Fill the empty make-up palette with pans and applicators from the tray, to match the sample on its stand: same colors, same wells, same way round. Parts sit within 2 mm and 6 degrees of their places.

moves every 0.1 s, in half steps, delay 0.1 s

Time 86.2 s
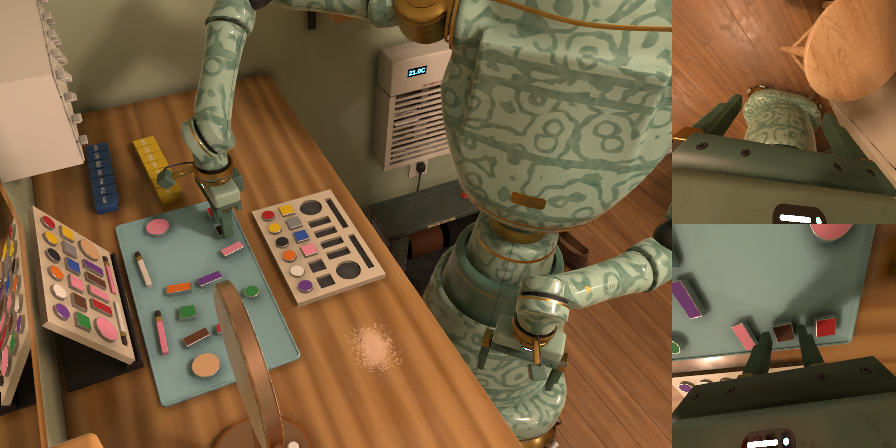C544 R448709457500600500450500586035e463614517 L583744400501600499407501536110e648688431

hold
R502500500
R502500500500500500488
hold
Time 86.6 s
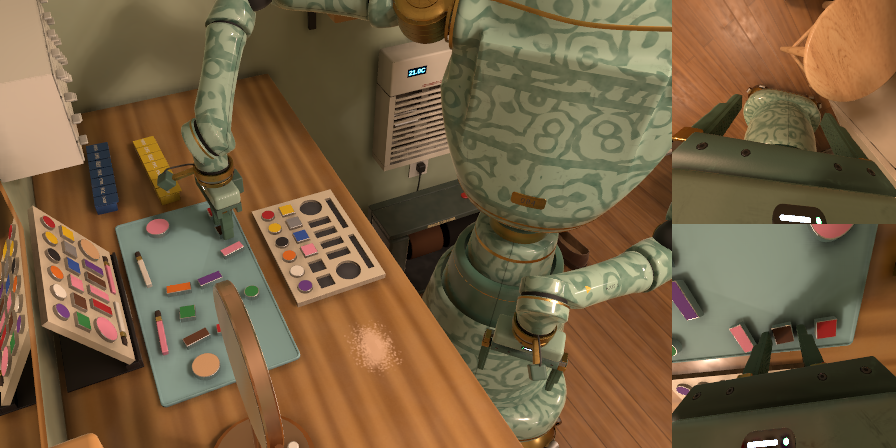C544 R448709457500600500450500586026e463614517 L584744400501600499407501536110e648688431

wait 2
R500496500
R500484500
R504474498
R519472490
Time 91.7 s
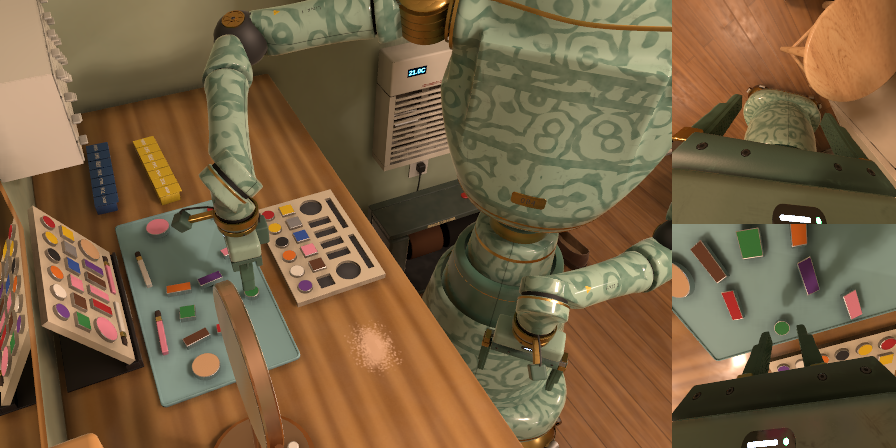C544 R459701418500600501469499595035e461628486 L584744400501600499407501536110e649688431

R420510460498508502500
R431514467500508502500
R450518475500506502500
R467516485500506502500
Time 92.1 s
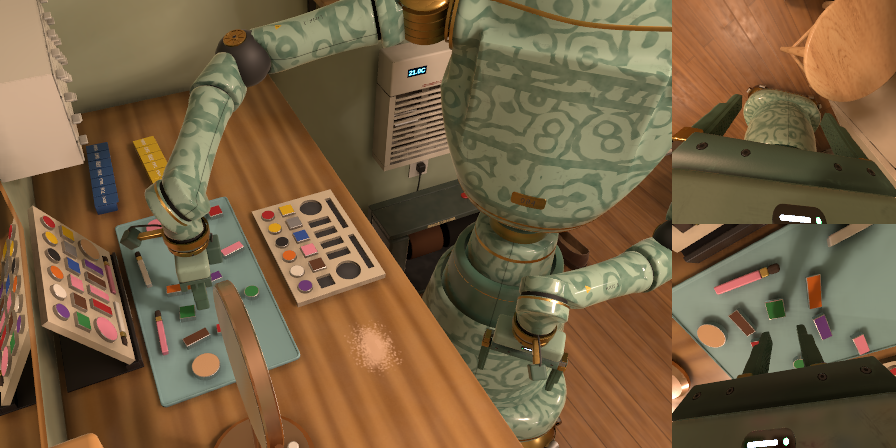C544 R443703410501600501475500597035e463631476 L583744400501600499407501536110e649688431

R483510492500506502500
R492504497
R498500500498502502500
R500500500
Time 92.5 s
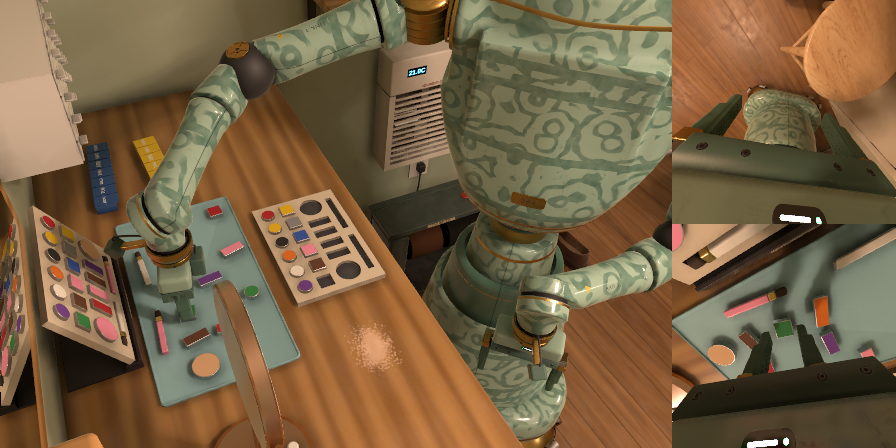C544 R439705408501600500478500598035e464632474 L584744400501600499407501536110e649688431

hold
hold
R502508500
R502516502
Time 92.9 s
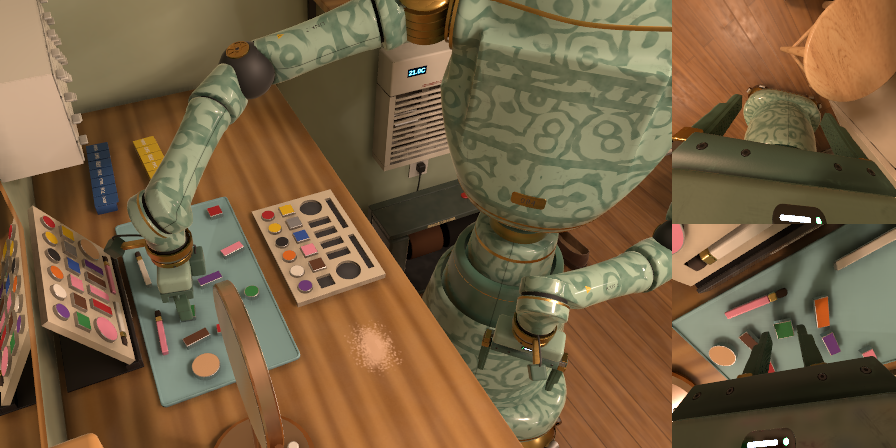C544 R439705408500600500478500598035e464632474 L584744400501600499407501536110e648688431

R500518502
R500514500
R500508500
hold
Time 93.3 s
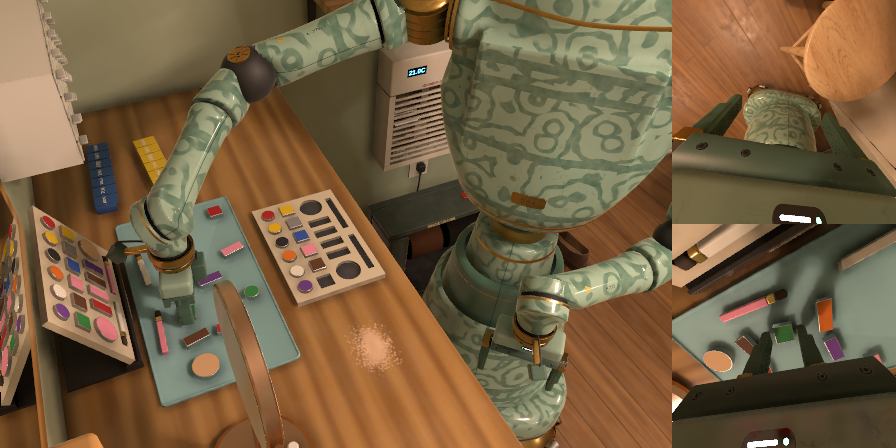C544 R439709408500600500478500598035e465634473 L583744400501600499407501536110e648688431

R500500500
R502500500500498500488
hold
R500496500
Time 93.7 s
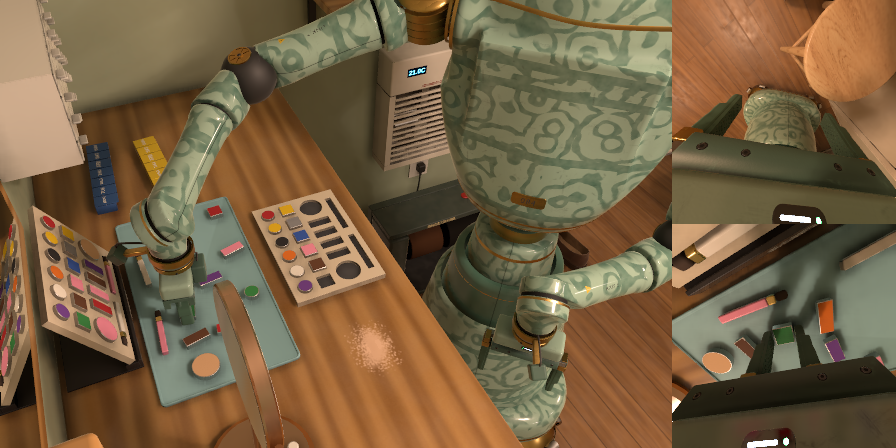C544 R439709408500600500477500597026e465634473 L584744400501600499407501536110e648688431

R500486500
R504474500
R519472508
R541476514500496500500
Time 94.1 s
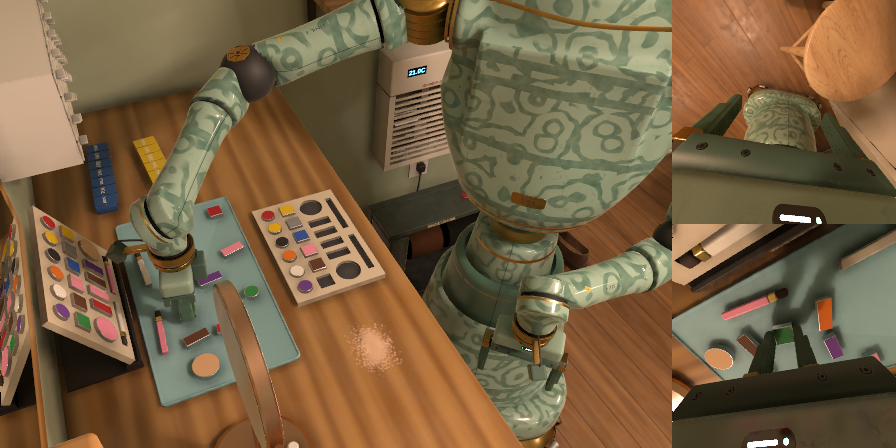C544 R440706408500600500477500597025e464632475 L584744400501600499407501536110e648688431

R566480521500494500500
R586480527502492500500
R593484531502492500500
R596490530500494498500
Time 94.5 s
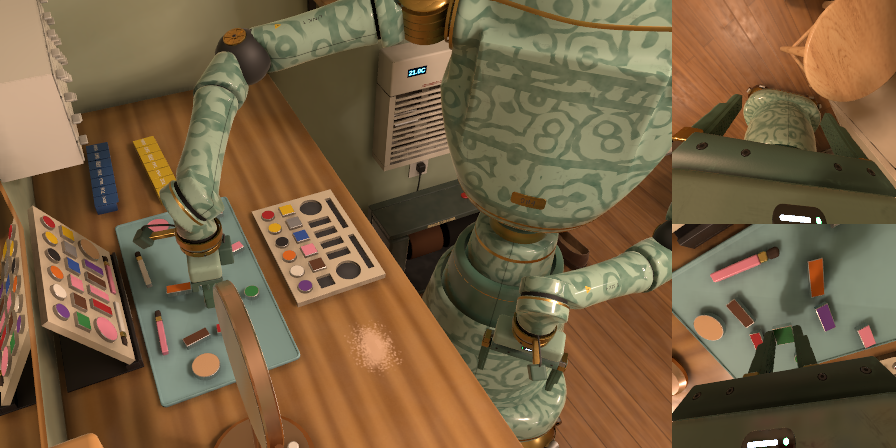C544 R455702413499600500473500596025e461629484 L584744400501600499407501536110e649688431

R596496530500494498500e496486524
R598500530502492498500
R598502530502492498500
R595506532500492498500
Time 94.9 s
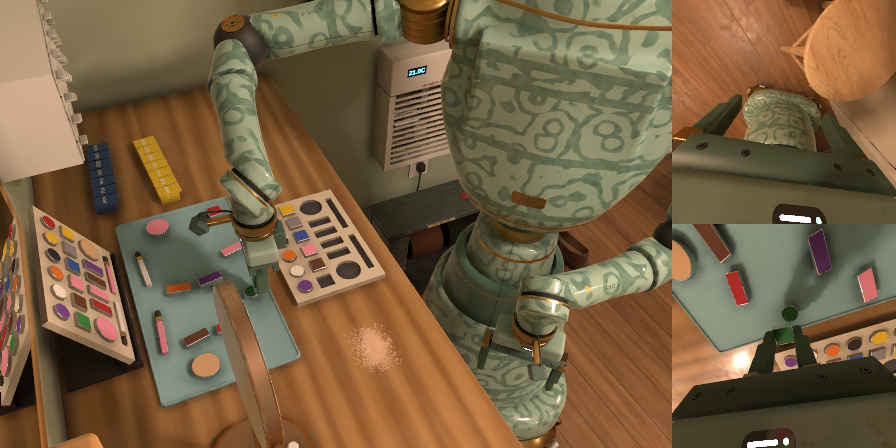C544 R475701419499600500468500595025e461627488 L583744400501600499407501536110e648688431

R588512529500492498500
R580516524500494498500
R563518518500494498500
R543514514500492498500
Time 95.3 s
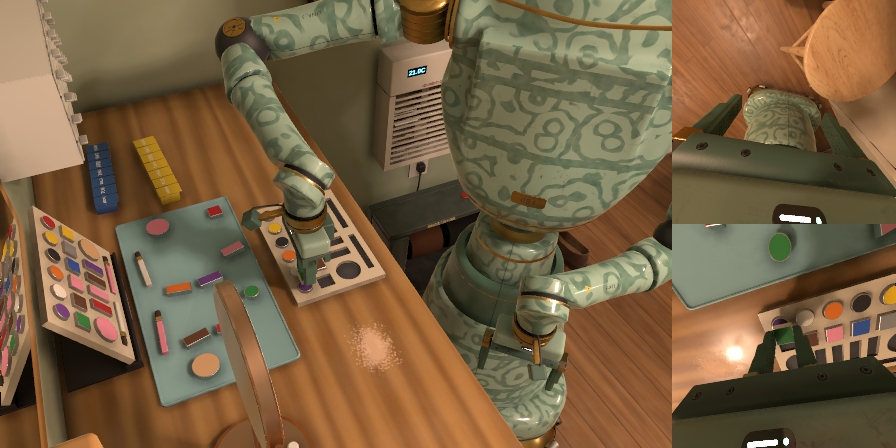C544 R493704425500600500463500593025e461630487 L584744400501600499407501536110e648688431

R523510508
R512506503500496500500
hold
hold
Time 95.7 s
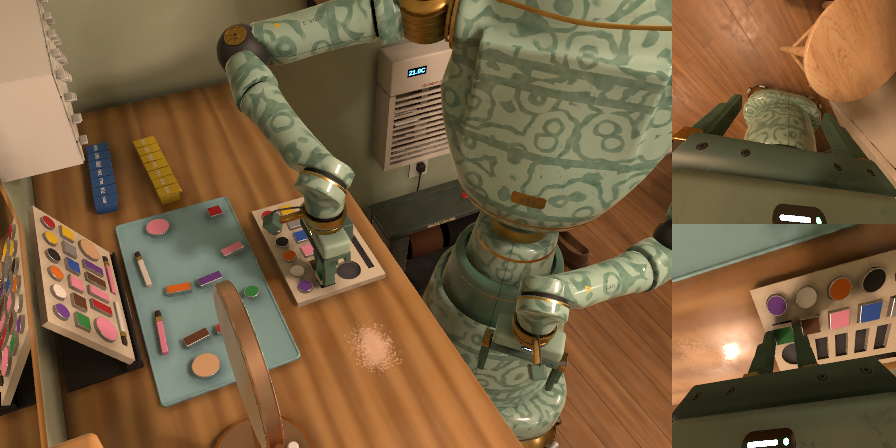C544 R497706426500600500460500591025e462631487 L583744400501600499407501536110e649688431

hold
R500504502500498500500
R502508502
R502510502
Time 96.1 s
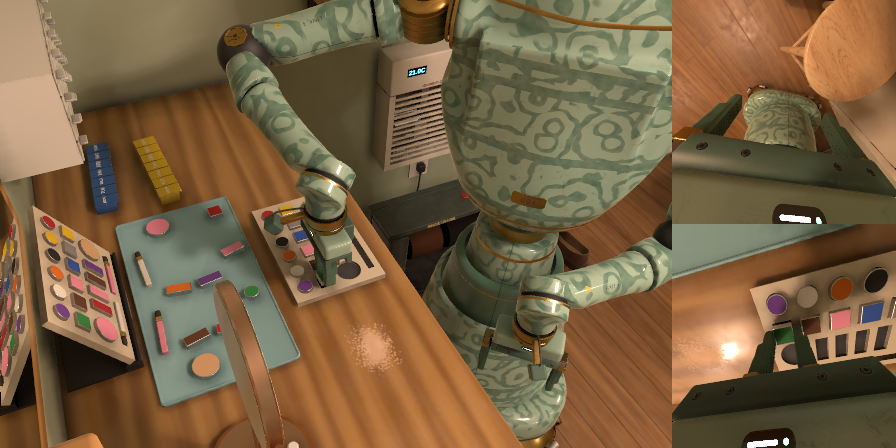C544 R497707426500600500459500591025e462631487 L584744400501600499407501536110e649688431

R500510500
R500510500
R502508500
R500506500
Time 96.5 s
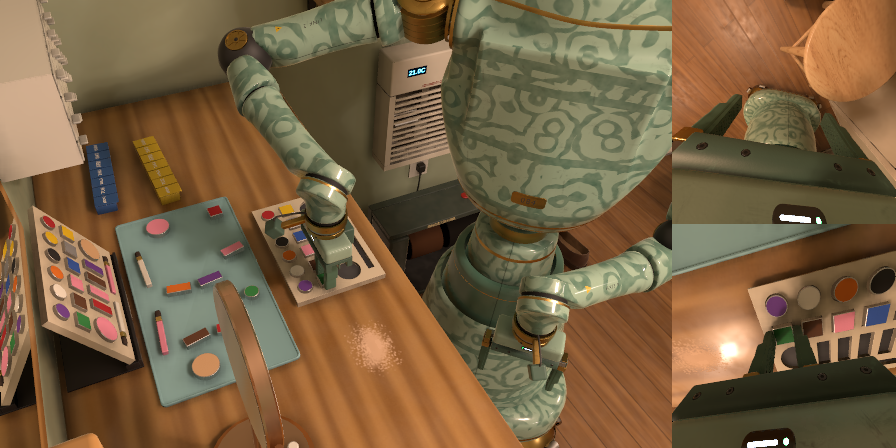C544 R497709426500600500459500591025e462632486 L584744400501600499407501536110e649688431

hold
R500502502
hold
hold
R500500500
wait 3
R500500500500500500503
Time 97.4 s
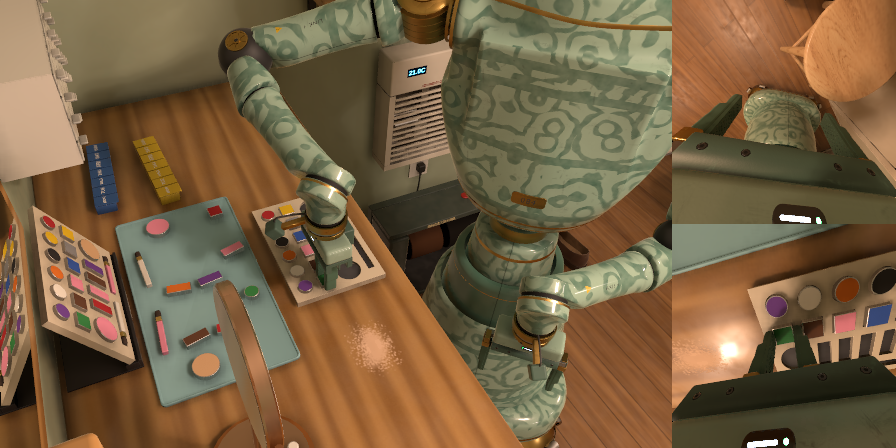C544 R497709426500600500459500591025e462633486 L584744400501600499407501536110e649688431

hold
R500494500
R500484502
R493476505
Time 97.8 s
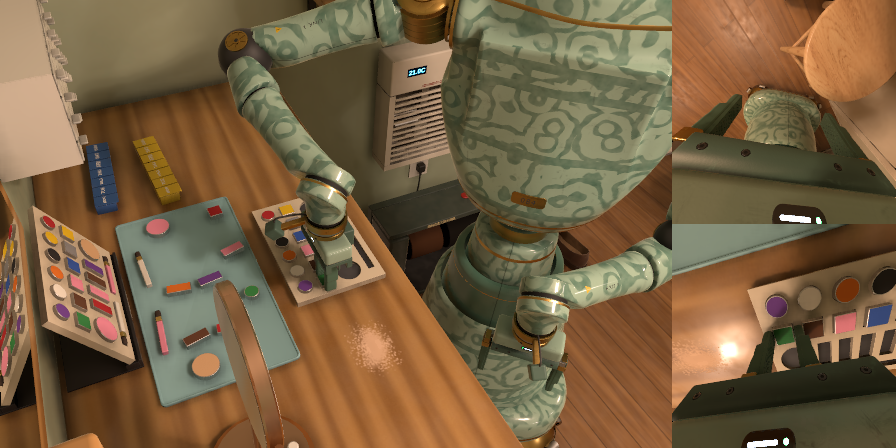C544 R497708426500600500459500591028e462632487 L584744400501600499407501536110e649688431

R475476512
R450478521
R425478531
R410480537500500500525
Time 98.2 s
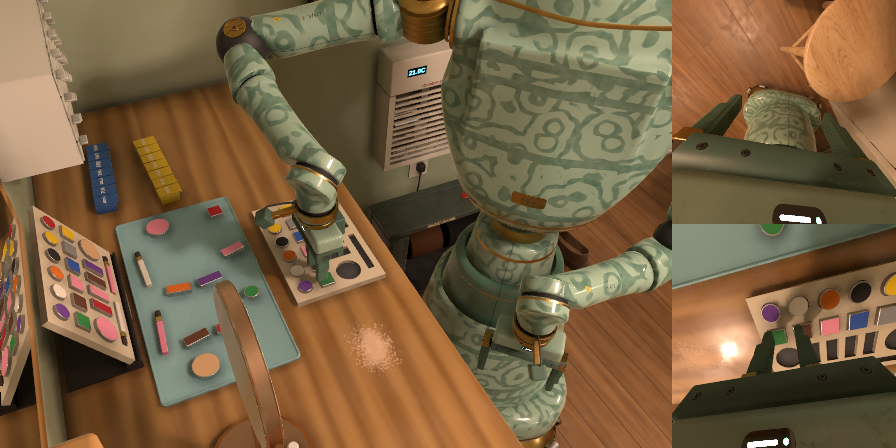C544 R490703429500600500459500591028e460626495 L584744400501600499407501536110e649688431

R406484539
R406488539
R404490541
R402492540
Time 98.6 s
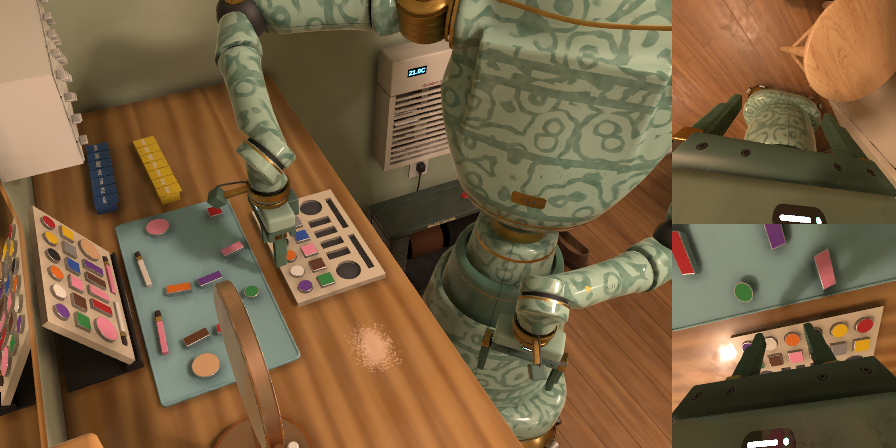C544 R469700437500600500458500591053e461620507 L584744400501600499407501536110e649688431

R402496540
R404498541
R404500541
R404504541
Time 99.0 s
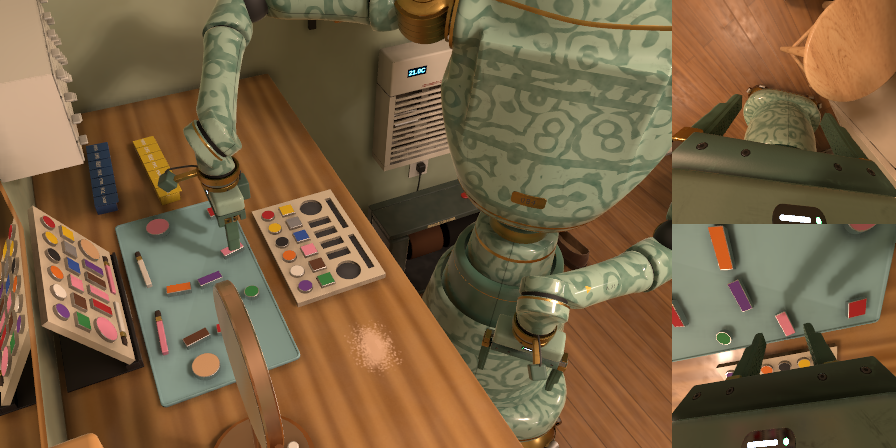C544 R448700446500600500459500591053e462616512 L584744400501600499407501536110e649688431

R404506539
R406510537
R412514535
R424518533
